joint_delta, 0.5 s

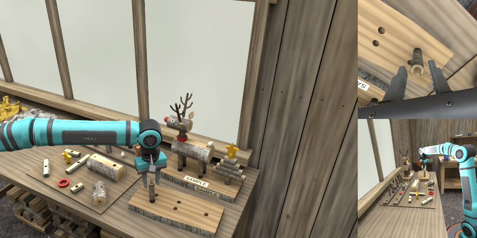R joints 48 9 87 0 84 -104, 522 -518 132, -1 -1 -100, -83 56 0, 37. Base. Camera -161 -1076 930, 73 47 -50, 55 -84 1

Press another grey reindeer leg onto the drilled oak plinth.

R418482472500549596505
